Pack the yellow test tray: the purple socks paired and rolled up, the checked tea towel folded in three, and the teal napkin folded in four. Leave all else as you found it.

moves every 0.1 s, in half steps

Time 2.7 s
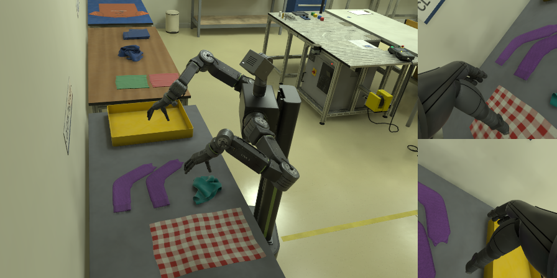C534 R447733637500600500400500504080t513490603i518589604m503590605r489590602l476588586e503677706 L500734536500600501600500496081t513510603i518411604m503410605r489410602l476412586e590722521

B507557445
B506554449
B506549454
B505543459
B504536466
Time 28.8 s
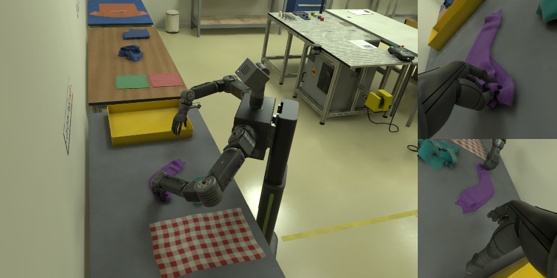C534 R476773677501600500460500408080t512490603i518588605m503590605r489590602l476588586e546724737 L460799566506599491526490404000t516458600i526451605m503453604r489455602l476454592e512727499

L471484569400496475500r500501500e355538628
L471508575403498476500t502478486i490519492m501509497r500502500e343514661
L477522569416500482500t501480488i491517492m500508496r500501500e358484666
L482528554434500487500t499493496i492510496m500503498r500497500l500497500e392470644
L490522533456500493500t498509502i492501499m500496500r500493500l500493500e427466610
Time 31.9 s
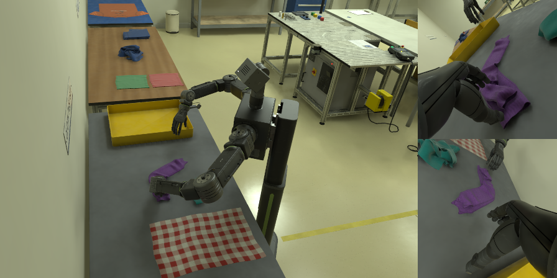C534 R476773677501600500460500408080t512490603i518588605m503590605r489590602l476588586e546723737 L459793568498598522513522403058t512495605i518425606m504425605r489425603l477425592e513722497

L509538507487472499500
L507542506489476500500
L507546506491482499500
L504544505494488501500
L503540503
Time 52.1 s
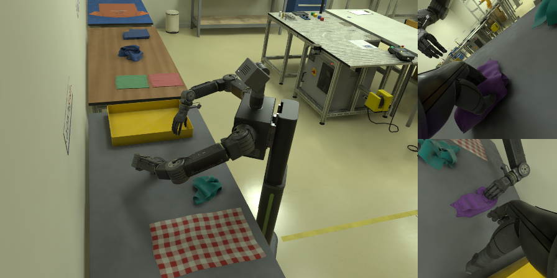C534 R476773677501600500460500408080t512490603i518588605m503590605r489590602l476588586e546722737 L455802616519595523438530427009t515465601i518443606m503445605r489446603l476448592e481742545

Lr500505499
Lm501510497
Lr501507498
L505502502492500506500
L509490507480500515500m500510496
L518472516462500529500
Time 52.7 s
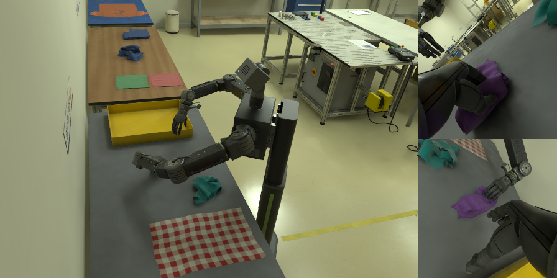C534 R476773677501600500460500408080t512490603i518588605m503590605r489590602l476588586e546722737 L455801617515597518437523426008t516465601i518443606m503445605r489448603l477449592e480741544

L530454529444500546500r501506498
L542446543428498561500t501475486i499522492e464392533
L556450559421500569500i499522492r501505498e459380581
L565470570420500572500m501509497l500501500
L569498579423500568500t501473485i499522492
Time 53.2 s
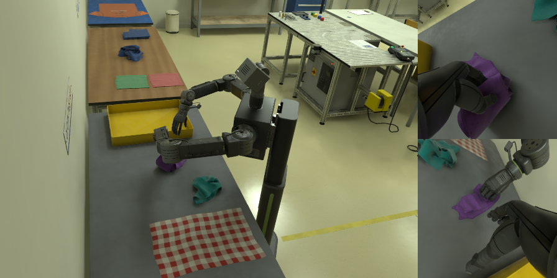C534 R476773677501600500460500408080t512490603i518588605m503590605r489590602l476588586e546722737 L463794625475591468440460431008t516467602i518445606m503448604r490451602l477449592e473722553

L565522574435498561500
L555536563449498548500t501471484m500509497l500501500
L541536545465500535500t501474486i498520492m500508497r500503499
L526524526480500519500t498486494i498512496m500504499r499500500l500498500
L517510514491500510500t497504500i498501499m500496500r499493500l500492500
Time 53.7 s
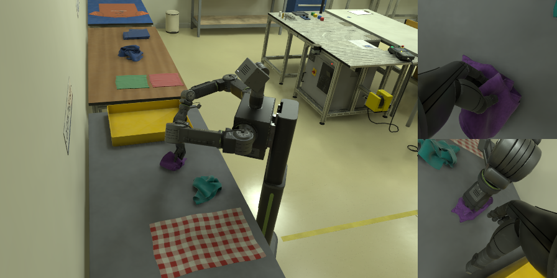C534 R476773677501600499460500408080t512490603i518588605m503590605r489590602l476588586e546722737 L471799635453568443456426449009t516469603i518446606m503448605r489450602l476449592e474718583

L512498508497500503500t496512502i499496500m500493501r500491500l500492500
L513482510504500498500t496510501i500498500m500495501l500494499
L514460513513500490500t497513500i500492500m500491500r500492500l501492499
L509444507530500474500t498507500i500497500m500496500r500497500l500495500e486478443
L496434491549500457500t500508500i500493500m500493500r500493500l500492500
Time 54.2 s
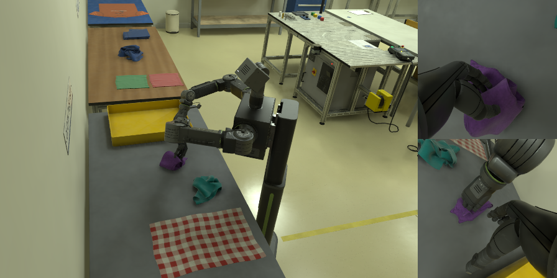C534 R476774678501600499460500408080t512490603i518588605m503590605r489590602l476588586e546722737 L473793638458575449451434443033t512484604i518439605m503438605r489439602l477437592e474716582

L478440470567500443500t501509500i500490500m500491500r500489500l500489500
L462452451580500433500t501511500i500487500m500488500r500487500l501489500
L449470437585498429500
L441486429587498428500
L443496433579498436500l500498499
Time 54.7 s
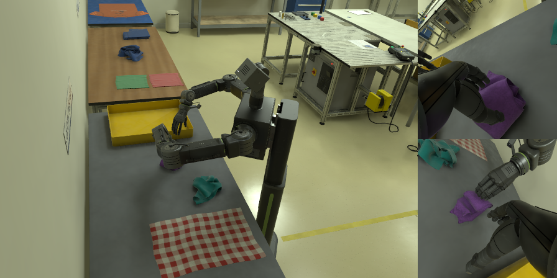C534 R476773677501600500460500408080t512490603i518588605m503590605r489590602l476588586e546722737 L467786630500600497435498424058t513496605i518426606m503426605r489426602l477425592e475725550

L452502444565498448500
L467502460546498465500
L483502477526498480500
hold
hold
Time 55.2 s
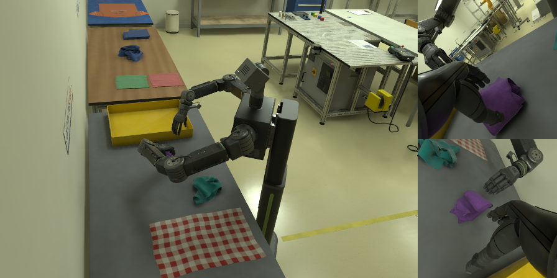C534 R476773677501600500460500408080t512490603i518588605m503590605r489590602l476588586e546722737 L462786625520595523438530427058t513496605i518426605m503426605r489425602l478426592e480737541

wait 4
L501500497
hold
hold
L503508501
L505522507500498500500
L508544514
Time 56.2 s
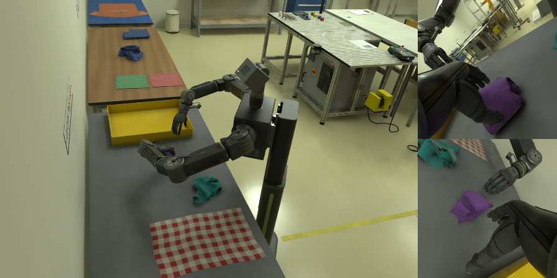C534 R476773677501600500460500408080t512490603i518588605m503590605r489590602l476588586e546722737 L462788625520595523439530427058t513496605i518426605m503426605r489425602l478426592e480738541

L511562519
L511570521503498501500
L511566519
L511552515
L508536509500498500500
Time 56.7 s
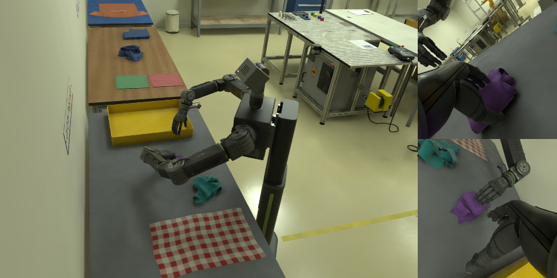C534 R476773677501600500460500408080t512490603i518588605m503590605r489590602l476588586e546722737 L464800629520595524439531427058t513496605i518425605m503425605r489425602l478426592e481745546

L507522506
L505518502
L504516500t500499500
L502512499
L504510500t500497500r500504500l499501500
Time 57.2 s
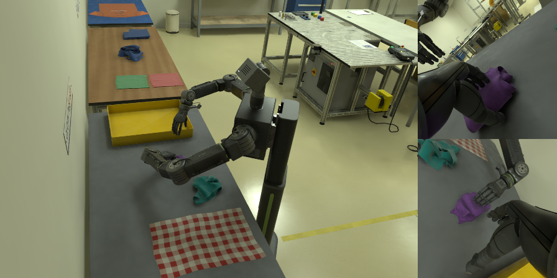C534 R476773677501600500460500408080t512490603i518588605m503590605r489590602l476588586e546722737 L464801629519595523440530426058t513496604i518425605m503425605r489425602l478426592e481745547

L504508500t500489500i500505500m500503500r500506500l499503500
L505506502t501479499i500510500m500506500l499502500
Lt502467494i500517499m500510499r500505500l499501499
L505504502t502470492i500519498m500512499r500507500l499502498
Lt502477491i499520496m500514498r500510500l499506498
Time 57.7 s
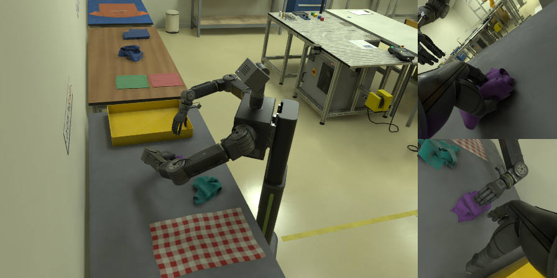C534 R476773677501600500460500408080t512490603i518588605m503590605r489590602l476588586e546722737 L465801630520595524440531426020t514467600i518436605m503433604r489432602l477433594e481746547

L504508500t501492498i499514497r500511500l500508498
L504508500t500502502i500509498m500508499r500510500l500507499
Lt500504502i500507499m500506500r500507500
L504508498t499509503i500503500m500503501r500502500l500499500
L504508498t499512503i500500501l500498500
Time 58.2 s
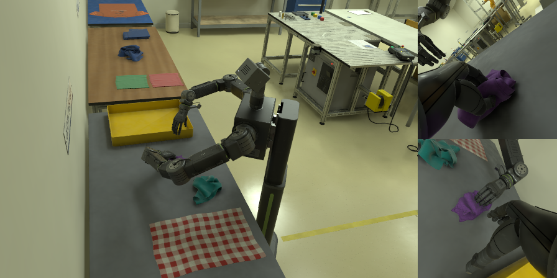C534 R476773677500600500460500408080t512490603i518588605m503590605r489590602l476588586e546722737 L465801631520595525440532427015t514468601i518442605m503440604r489441602l477441592e481746547

L504510498t499512503i500499501m500501501l500498500
L504510500t499505502i500502501m500504501r500503500l500502500
L504508500i500503500l500502500
L504508500t500496500i500505499m500502500r501506500l500504500
L504508500t501487497i500508498m500503499r501506500l500504500
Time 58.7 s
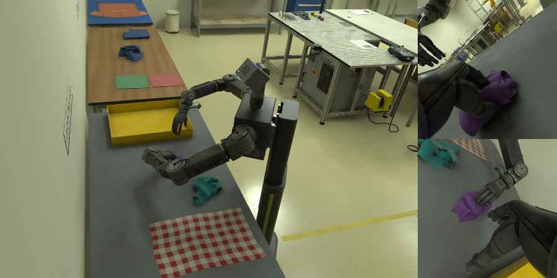C534 R476773677500600500460500408080t512490603i518588605m503590605r489590602l476588586e546722737 L466801631520595525440532427023t513478605i517443605m503441605r489442603l477442592e482746547

Lt503474490i500514496m501507498l500504500
L504508500t504467483i499519493m501509497r500505499
L504510500t504473485m500509497l500502500
Lt503478488i499518493r500507498
L504508500i500519493m500509498l500501500
